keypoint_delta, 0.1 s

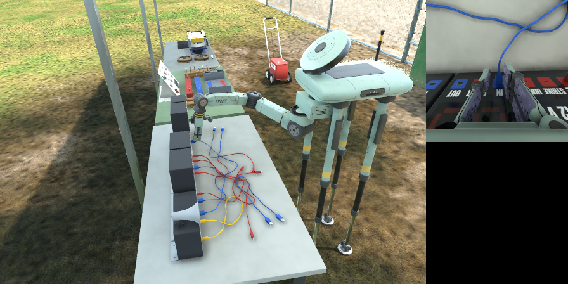R -164 910 1524, -18 98 -2, 8 0 -100, 26. Base. Camera 1808, -4 53 85, 100 7 0

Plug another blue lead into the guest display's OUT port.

R515488515509500508491500508 B500500500
